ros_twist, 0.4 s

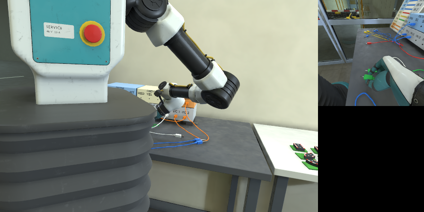R 329 -297 50, -25 52 -82, 91 42 -1, 4, tips 15 32 124, 17 58 126, 7 44 63, -10 42 56, -22 42 51. Base. Camera -564 31 395, 88 -42 -23, -42 -91 6

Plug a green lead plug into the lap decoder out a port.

twist: {linear: {x: -0.005, y: -0.001, z: 0.011}, angular: {x: -0.16, y: -0.04, z: -0.90}}
gripper: {position: 0.000}
thumb: {thumb_x: 0.002, thumb_y: 0.017, thumb_z: -0.009}
index: {index_x: 0.004, index_y: -0.015, index_z: -0.008}
middle: {middle_x: 0.000, middle_y: 0.000, middle_z: 0.000}
ring: {ring_x: -0.002, ring_y: 0.005, ring_z: -0.002}
little: {little_x: 0.000, little_y: 0.000, little_z: 0.000}
cmd_vel: {linear: {x: 0.000, y: 0.000}, angular: {z: 0.000}}
